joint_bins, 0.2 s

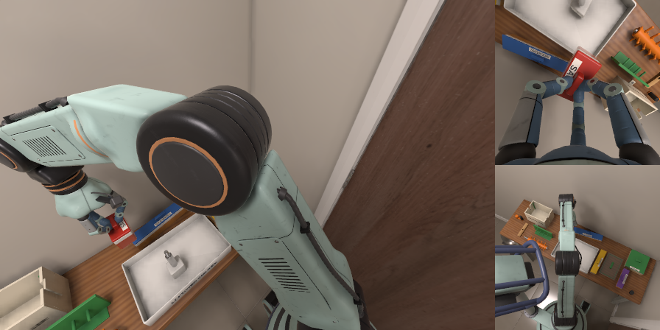R joints -28 18 79 -6 75 -63, 460 228 228, 0 -2 -100, -4 100 -2, 6, tips 0 -16 146, 5 6 143, -6 6 143. Torso joints 238. Base. Head -45 40. Camera 34 150 635, 54 -54 -65, -71 -70 0

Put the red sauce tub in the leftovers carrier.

137 110 157 128 116 125 18 128 128 128 129 128 128 127 128 128 128 128 128 128 128 128
